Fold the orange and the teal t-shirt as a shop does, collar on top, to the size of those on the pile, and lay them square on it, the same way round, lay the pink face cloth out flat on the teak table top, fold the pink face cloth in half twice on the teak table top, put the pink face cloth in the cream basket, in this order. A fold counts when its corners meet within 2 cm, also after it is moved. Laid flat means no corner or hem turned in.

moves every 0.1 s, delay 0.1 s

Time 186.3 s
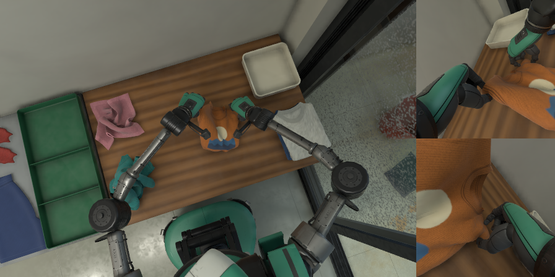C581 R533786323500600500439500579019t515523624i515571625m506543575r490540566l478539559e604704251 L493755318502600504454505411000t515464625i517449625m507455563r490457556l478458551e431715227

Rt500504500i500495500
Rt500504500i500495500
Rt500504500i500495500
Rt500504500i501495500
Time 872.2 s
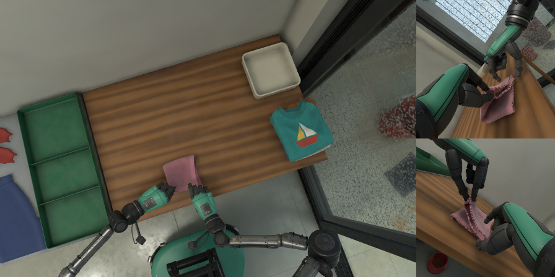C581 R488781243470583547465445576027t515518624i515576625m506544574r490540566l479539559e595733198 L468771245538580546420553473000t516464625i516447626m507455563r490457556l478458551e378735153

R499500504490496500500
R499501504490496500500
R499503504491497500500
R500505504492498500500
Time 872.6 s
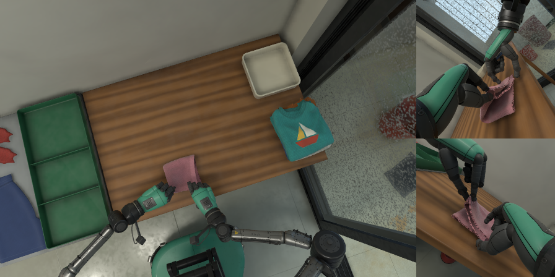C581 R487781244468589533460455580027t515518624i515576625m506544574r490540566l479539559e596729198 L468771245538580546420553473000t516464625i516447626m507455563r490457556l478458551e378735153

R500507503492499500500
R500508502493499500500e498495505
R499508502494499500500e498497505
R500506502496499500500 Le499496502
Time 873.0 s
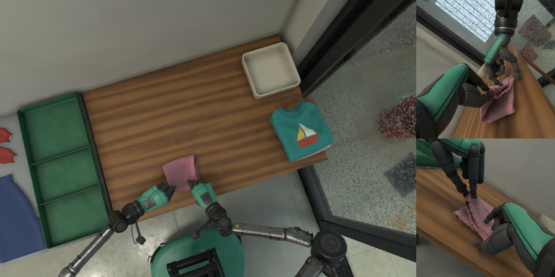C581 R487784245467592523458464584027t515518624i515576625m506544574r490540566l479539559e595728199 L468771245538580546420553473000t516464625i516447626m507455563r490457556l478458551e378735153

R500505501
hold
hold
Rt500498501
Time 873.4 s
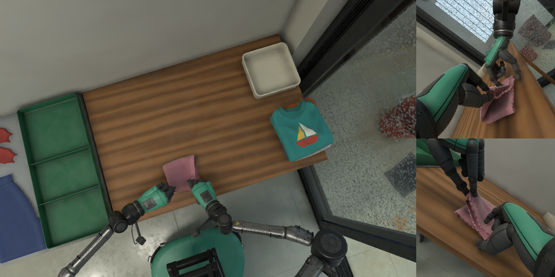C581 R487785245467592519458467584026t515519624i515576625m506544574r490540566l479539559e595727200 L468770245538580546420553473000t516464625i516447626m507455563r490457556l478458551e378734154

hold
R500503501t500504501i500496501
R499501502502501501500i500496500
R499500504t500504500i500495500
R498499504t500505500i500494500
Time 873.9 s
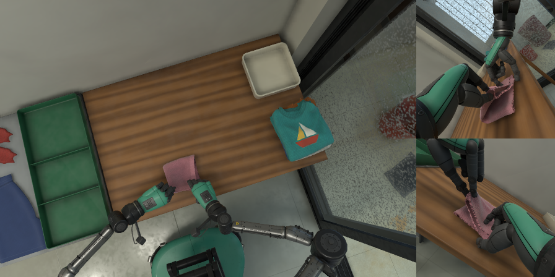C581 R487785245466592520458467584021t515522625i515573625m506544574r490540566l479539559e595727200 L468771245538580546420553473000t516464625i516447626m507455563r490457556l478458551e377734154

R498498504497500499500t500505500
R498496504492500496500i500495500
R498495505490500494500t500505500i500494500
R498496504490500494500t500505500i500494500
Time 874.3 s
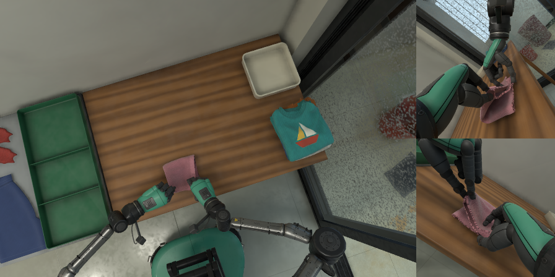C581 R486784247469594514457473586013t516527625i516567626m506544574r490540566l479539559e594727202 L468770245538580546420553473000t516464625i516447626m507455563r490457556l478458551e377734154

R498497503492500496500t500505500i500494500
R498497503t499505500i500493500
Rt499505500i500493500
R499498502501500500500t500505500i501493500
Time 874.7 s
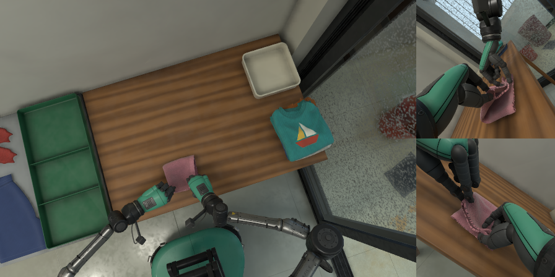C581 R485783248474596506456483588004t515533625i516560626m506544574r490540566l479539559e592725205 L468771245538580546420553473000t516464625i516447626m507455563r490457556l478458551e377734154

Rt500506499i501492499
Rt500507499i501491498
Ri501491498
Rt500504499i501494499
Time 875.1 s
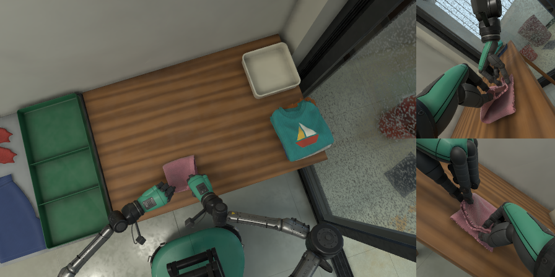C581 R485782249474596506456482588000t515536625i516556627m506544574r490540566l479539559e591725205 L468771245538580546420553473000t516464625i516447626m507455563r490457556l478458551e377734154

Rt501509497i502489497m500500498r500501498l500500499
Rt501512496i502488496m500500497r500500497l500500497
Rm500500497l501500497
Rt500512497m500500497r500500497
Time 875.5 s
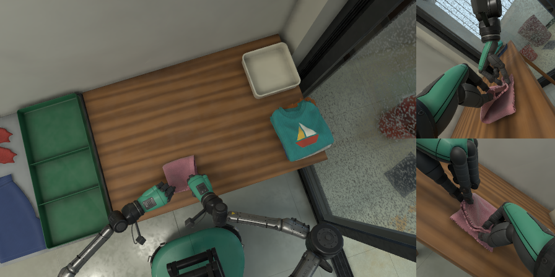C581 R485782249474596506456482588000t516535625i516554626m506544572r490540564l479539557e591725205 L468771245538580546420553473000t516464625i516447626m507455563r490457556l478458551e377734154

Rm500500497r500500497l501501498
Rm500500497l500500498
R500498500500499501500m500500497r500500497l500500498
R500495501m500500497l500500498 L500500499
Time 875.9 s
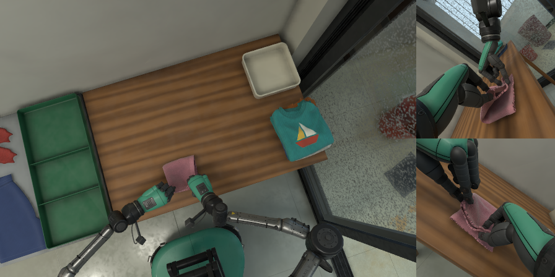C581 R485782249473596506456482588000t515536625i516555627m506544568r490540561l479540555e591725205 L468771245538580546420553473000t516464625i516447626m507455563r490457556l478458551e377734154

R501493501500499500500m500500497r500501498 L500501499
R501492501500499500500l500501499 L500502499
R501493501500498500500m500501498r500501499l500501499 L500503500
R501494501500497500500r500501499 L501503499
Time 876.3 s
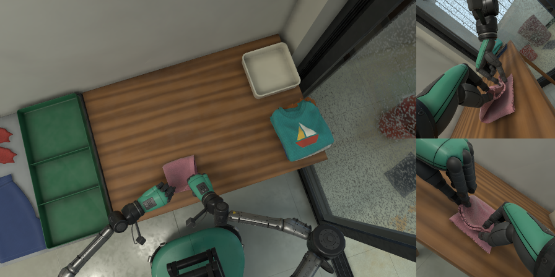C581 R486780249473596506455482587000t515536625i516555627m506544565r490541559l478540553e592724205 L468771245538580546420553473000t516464625i516447626m507455563r490457556l478458551e377734153

R503495501500497500500r500501499l500501499 L501504499499500500500
R505496502500496500500r500501499 L502505499
R507498503500495500500 L503507499498499499500
R508500503500495500500 L503508499
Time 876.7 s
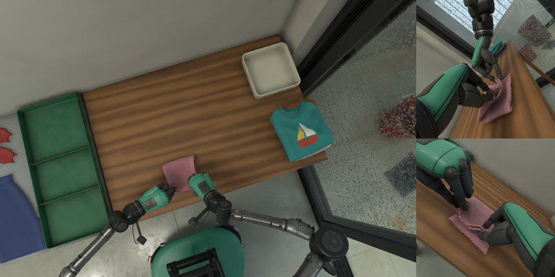C581 R487778250473596505451482585000t515536625i516555627m506545564r490542558l478541552e594722204 L468773245538581545420553473000t516464625i516447626m507455563r490457556l478458551e378735154

R506500502500496500500 L502508499498499500500
R504500501500497500500 L501508500
R501502500500498500500 L500508500
R500504499 L500509499499500501500
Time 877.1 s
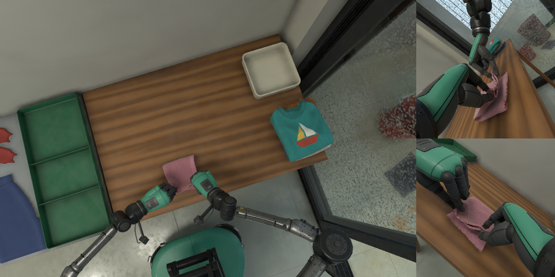C581 R489778250472596503446482582000t516536625i516555627m506545564r490542558l478541552e595721202 L469777245538582544420553470000t516464625i516447626m507455563r490457556l478458551e379736154

R499506499 L499507498499500502500
R499506500 L499507499
R499506500 L498507499500500501500
R499505500 L499506499500500501500
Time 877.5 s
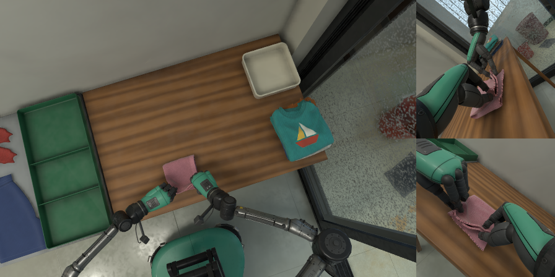C581 R489780250472596503446482582000t516536625i516555627m506545564r490542558l478541552e595722202 L469780244536583543419551470000t516464625i516447626m507455563r490457556l478458551e379736154

L499503499
R500501499
hold
hold
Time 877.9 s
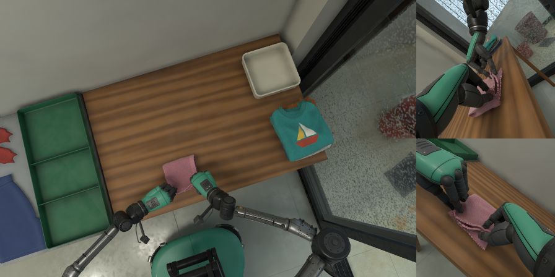C581 R489782250472596503446482582000t516536625i516555627m506545564r490542558l478541552e595722203 L469781244535583543419550470000t516464625i516447626m507455563r490457556l478458551e379737154

hold
R500501499496500497500t500508497i502491497m500499501l500500501
R500502498492500495500t500496499i500504500m500499505r500500503
R500502498t499483500i499518500m500500506r500499504l501498505
R501501497t499480499i498523499m500500505r500499507l501498507
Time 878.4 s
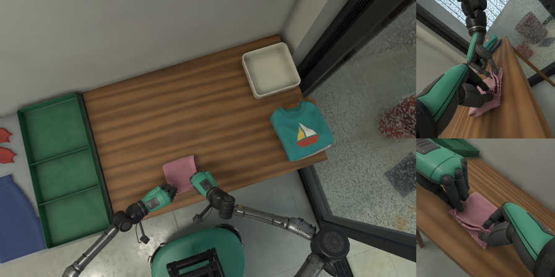C581 R489782250476597498445488583000t516535625i516556626m506544566r490542558l478541553e594722204 L469781244535583543419550470000t516464625i516447626m507455563r490457556l478458551e379737154

R503500497t500483499i499523498
R503500497t500492499i499516497m500500502r500499504l500499502
R502500497i500505499m500499504l500500501
R501500497i500498500
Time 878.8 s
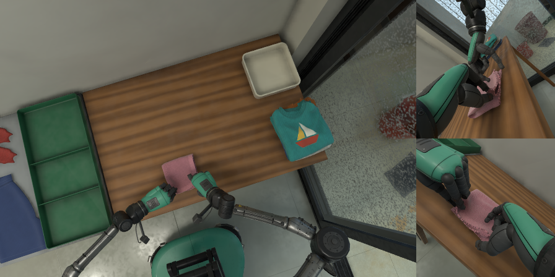C581 R490783249477597496445490583032t515515624i515581625m506544571r490540565l479539559e594722203 L468781244535583543419550470000t516464625i516447626m507455563r490457556l478458551e379737154

R502500497i500496501m500500502
R502500496
R502500496
R502500497501500500500
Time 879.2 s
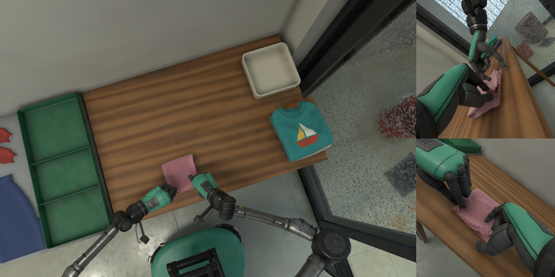C581 R490783247477597496445490583032t515515624i515580625m506544574r490540566l479539560e595721203 L468781244535583543419550470000t516464625i516447626m507455563r490457556l478458551e379737154

R502500498
R502500497
R502500497
R502500497
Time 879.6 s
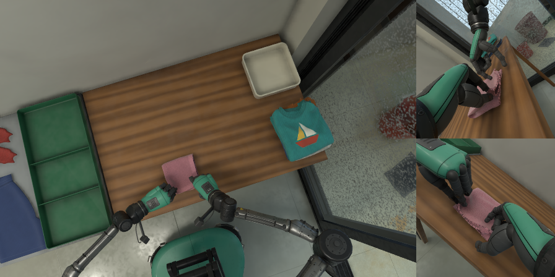C581 R491783246477597497445489583032t515515624i515579625m506544574r490540566l479539560e596721202 L468781244535583543419550470000t516464625i516447626m507455563r490457556l478458551e379737154

R501500498
hold
hold
R500498499 L500497500
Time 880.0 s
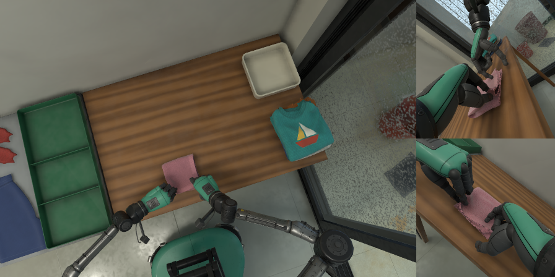C581 R491783245477597497445489583032t515515624i515579625m506544574r490540566l479539560e596721201 L468781244535583543419550470000t516464625i516447626m507455563r490457556l478458551e379737154

R501495499 L500494501
R501493499 L501491501501499499500
R501492499 L501490501
R500491498 L501489502501500498500
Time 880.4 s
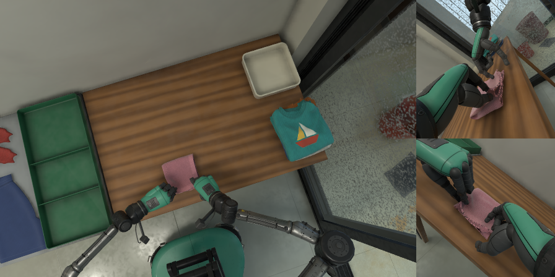C581 R492781245477597497445489583032t515515624i515579625m506544574r490540566l479539560e597721201 L469779244536583544420551469000t516464625i516447626m507455563r490457556l478458551e379736154

R500491498 L500489502502500498500
R500493499 L501491501
R500494499 L501493501
L501495501
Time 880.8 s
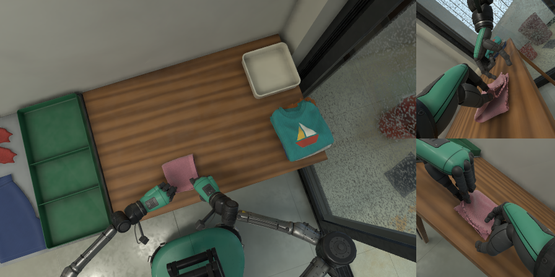C581 R492778245477597497445489583032t515515624i515579625m506544574r490540566l479539560e597720200 L469775245537581545421553470000t516464625i516447626m507455563r490457556l478458551e378736154

hold
hold
hold
R498500499502501501500i500499500 L499498500500500499500
R496500499505502503500t500505500i500495500m500500499r500501499l500500499 L498496500
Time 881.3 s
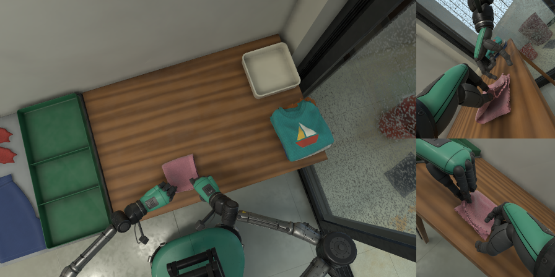C581 R492778244477597497445489583032t515515624i515579625m506544574r490540566l479539560e597719200 L469774245537581545421553470000t516464625i516447626m507455563r490457556l478458551e378735154

R494500498507503505500t500501500i500498500m500499500r500501500l501500500 L496494501501501499500
R493500498508503505500t500502500i500498500m500499500e500503499 L496492501501502499500
R492501498509504505500t500506500i501494500m500500498r500500498l500500499 L496493501501502498500
R492501498510504506500t500501500i500499500m500501500r500499500l499500500 L496492501
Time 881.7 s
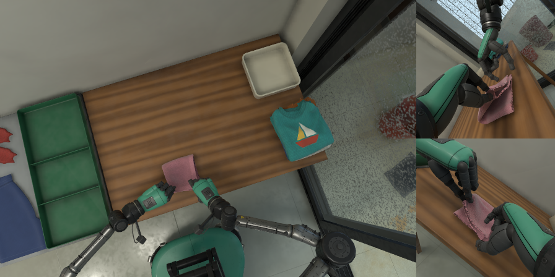C581 R489778244471595508450478583028t515517624i515576625m506543574r490541566l479539559e598721200 L468771246539580545421555472000t516464625i516447626m507455563r490457556l478458551e378736153

R493501498508503505500t500505500i500495500m500501499r500500499l500500499 L497494501500501499500
R494500499507502504500t500498500i500503500m500500502r500500501l500500501 L498494501500501499500
Ri500502500
R499500499501501501500
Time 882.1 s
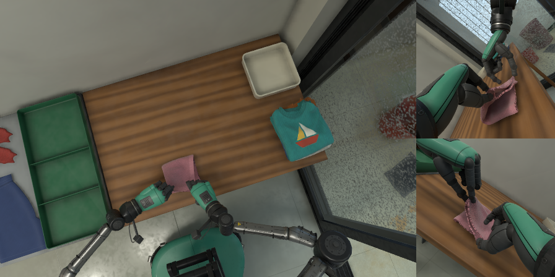C581 R486778244466592519455466582024t515520624i515574625m506544574r490540565l479539559e597724200 L467769246541579545422556473000t516464625i516447626m507455563r490457556l478458551e378737152

hold
hold
hold
R499500498501500502500t500505500i500496500
R498500496503499503500
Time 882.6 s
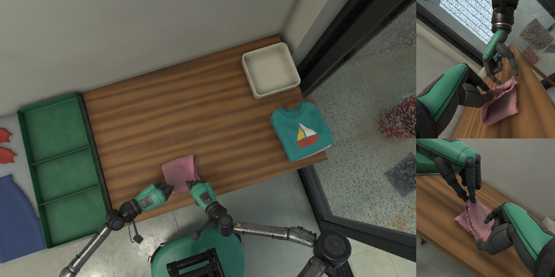C581 R486778244465592519455466583026t515518624i515575625m506543575r490540566l478539560e597724200 L467769246541579545422556473000t516464625i516447626m507455563r490457556l478458551e378737152

R497501494504499504500i500496500
R497501494504499505500t500504500i500496500
R497502494504499506500i500496500
R497502495504498506500t500503500m500500499l501500499
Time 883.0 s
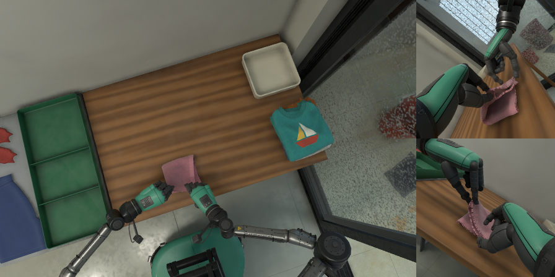C581 R485778242459588523457459580018t515524624i515570625m506543574r490540566l478539560e597726198 L467769246541579545422556473000t516464625i516447626m507455563r490457556l478458551e378737152

R497502495505498506500t500501500m500501500l501500500
R497502496505498507500t500502500i500498500m500500499
R498504497505498507500t500506499i500493499m500500498r500500498l500500498
R499505499505498507500t500501500i500499500m500500501r499500500l499500500
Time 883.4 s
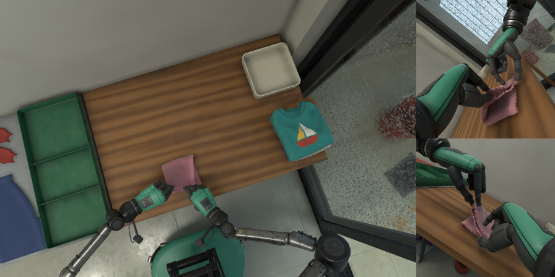C581 R483779240451583528459450576014t515526624i516568625m506544574r490540566l479539559e598728196 L467769246541579545422556473000t516464625i516447626m507455563r490457556l478458551e378737152

R498506500505498507500t500498500m500500501l500500501
R498507502504498506500l500500501
R498506503504498506500r500500501
R498505504503498506500
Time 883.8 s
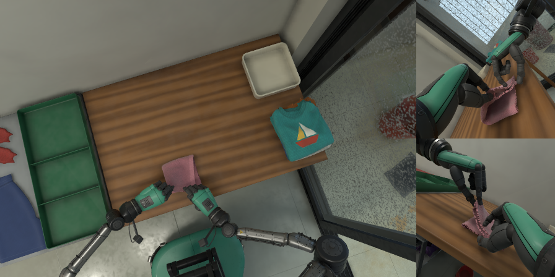C581 R482781241443576531461442572014t515526624i516567625m506543574r490540566l479539560e598731194 L467769246541579545422556473000t516464625i516447626m507455563r490457556l478458551e378737152

R498503504503498504500
R497501505503499503500i499501500
R497499506503500502500
R496498506
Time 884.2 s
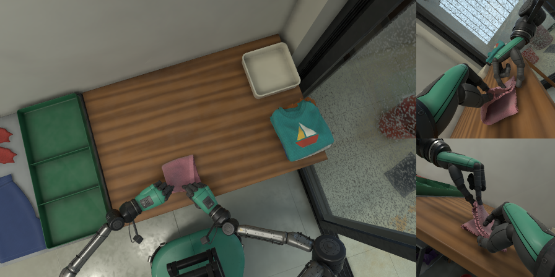C581 R481782243438572533463437568015t515526624i515567625m506543574r490540566l479539560e598733194 L467769246541579545422556473000t516464625i516447626m507455563r490457556l478458551e378737152

R497497506
R497497505
R497497505
R497497505
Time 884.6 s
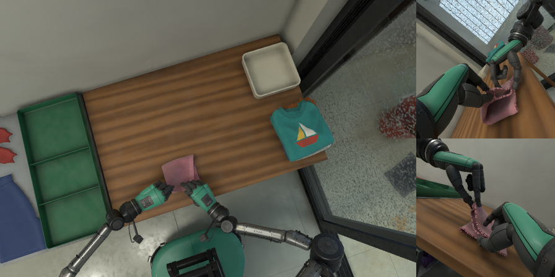C581 R480781245438571534464436568015t515526624i515568625m506543574r490540566l479539560e596734195 L467769246541579545422556473000t516464625i516447626m507455563r490457556l478458551e378737152

R498498505
R498498505
R498499505e497499505
R498499504
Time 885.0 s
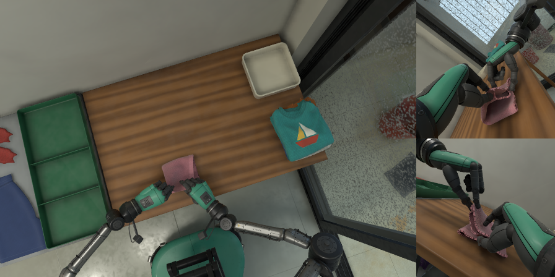C581 R479781247438571534464436568015t515526624i515568625m506543574r490540566l479539560e596735195 L467769246541579545422556473000t516464625i516447626m507455563r490457556l478458551e378737152

hold
hold
hold
R500499500499500499500t500502500i500498500
R500499500497500498500t500504500i500496500
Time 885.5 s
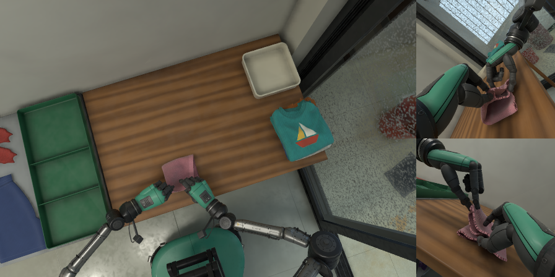C581 R478781248438571534464436568015t515526624i515568625m506543574r490540566l479539560e595734197 L467769246541579545422556473000t516464625i516447626m507455563r490457556l478458551e378737152

Ri500495500
Rt499504500i500495500
R500500500t499503500i500495500
Rt500503500i501495500
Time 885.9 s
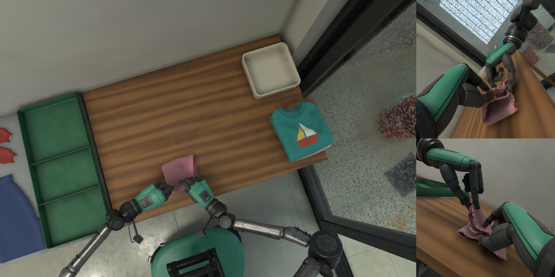C581 R478780248439573532463438569009t515530624i515563625m506543574r490540566l479539560e595734197 L467769246541579545422556473000t516464625i516447626m507455563r490457556l478458551e378737152

R501500500t500503500i501495500
Rt500504500i501495500
Ri500495500
R500499499t500504500i500495500
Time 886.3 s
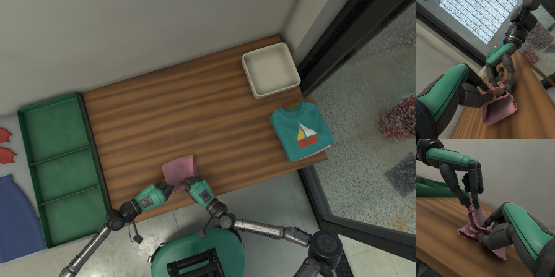C581 R479781248439573532463438569002t515533624i516557626m506543574r490540566l479539560e595733197 L467769246541579545422556473000t516464625i516447626m507455563r490457556l478458551e378737152

Rt500504500i501494499
R500498500t500505500i501494499
R500496500t500506500i501494499
R500493499t500507499i501493498
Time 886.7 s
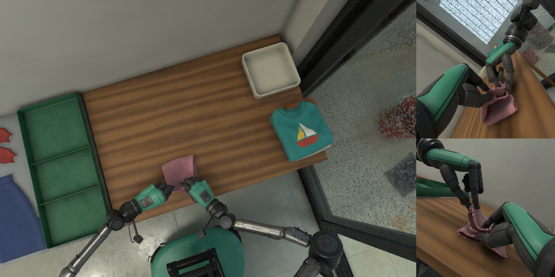C581 R479780248439573532463438569000t515535625i516554626m506543574r490540566l479539560e595733197 L467769246541579545422556473000t516464625i516447626m507455563r490457556l478458551e378737152

R501491498t500505499i500495499
R501491498t501509497i502490497m500500499r500500499l500500499
R501494499t501511496i502488496m500500497r500500497l501500497
R500497499
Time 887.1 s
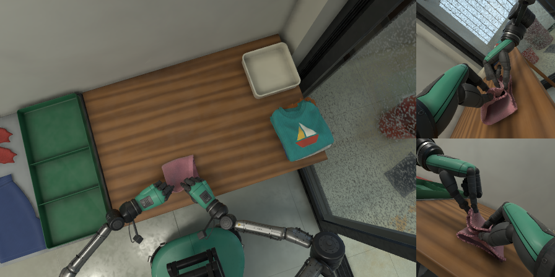C581 R479777248439573532463438569000t515536626i516554626m506543574r490540566l478539559e596732197 L467769246541579545422556473000t516464625i516447626m507455563r490457556l478458551e378737152

Rm500500497r500500497
Rm500500497r500500497l500500498
Rm500500497l500500498
Rm500500497r500500497l500501498
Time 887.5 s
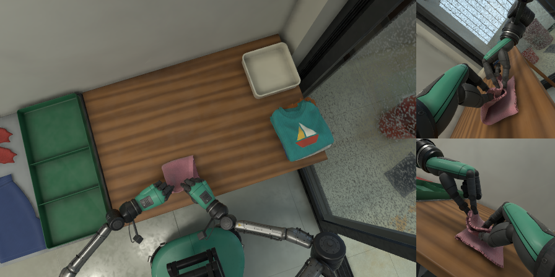C581 R479777247439573532463438569000t515536625i516553626m506544570r490540562l479539556e596731197 L467769246541579545422556473000t516464625i516447626m507455563r490457556l478458551e378737152

R500499500m500500497l501501498 L500499500
R500496500m500500497r500501498l500501498
R500494501500501499500m500501498l500501498 L500498500
R500492501m500501498r500501499
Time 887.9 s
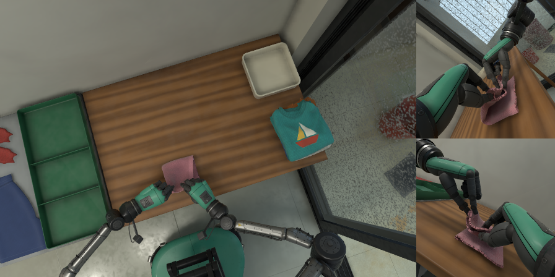C581 R479776247439573532463438569000t515536625i516553626m506544566r490540559l479540554e596731197 L467769246541579545422556473000t516464625i516447626m507455563r490457556l478458551e378737152

R500493502501501498500r500501499
R501494502501501498500r500501499 Le499496501
R502496502501501498500r500501499 L501499500
R504497502501500499500 L502500500500499501500
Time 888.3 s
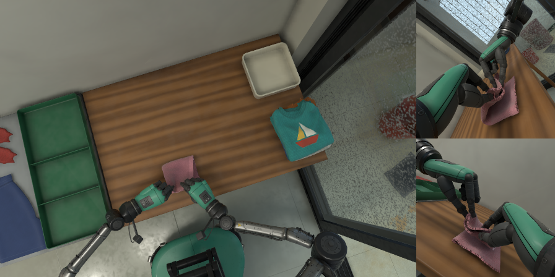C581 R479774248442574533462439569000t515536625i516553626m506545564r490541558l478541552e596730197 L467769246541579545422556473000t516464625i516447626m507455563r490457556l478458551e378736152

R506499503501499498500 L504501500
R508500504501499498500 L505503500500499501500
R509500504501499498500 L505503500500499501500
R510500503501499498500 L506504500499498502500
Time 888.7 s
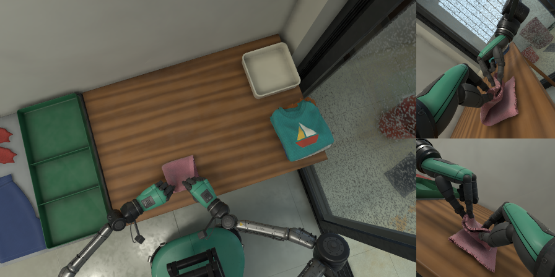C581 R481773249443575534460439568000t515536625i516553626m506545564r490542557l478541552e598728197 L468769246540580545421555472000t516464625i516447626m507455563r490457556l478458551e378735154

R509499503 L506504499
R508499503501499499500 L505504500
R506500502 L503503499
L501501500
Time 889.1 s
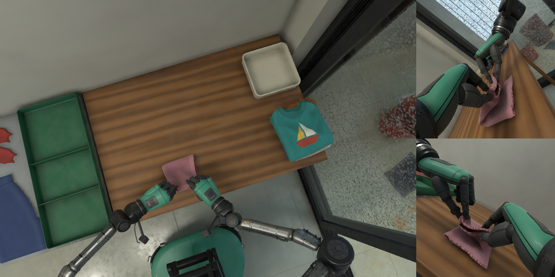C581 R485773251444576534458439567000t515536625i516553626m506545564r490542557l478541552e600726195 L470771246538581545421554470000t516464625i516447626m507455563r490457556l478458551e378733156

hold
R500499500
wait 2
R499501499 L500501499
R499503499501501500500 L499504499500500501500
